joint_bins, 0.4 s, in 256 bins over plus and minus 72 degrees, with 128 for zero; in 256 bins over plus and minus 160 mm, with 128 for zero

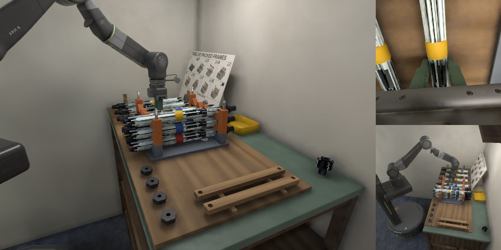R joints 20 64 57 0 58 25, 648 -281 40, 0 0 -100, -70 -71 0, 31. Torso joints 443. Base. Camera -151 -734 343, 87 34 -37, 37 -93 1

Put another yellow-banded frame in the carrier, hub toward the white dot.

128 125 128 128 131 128 0 128 128 128 128
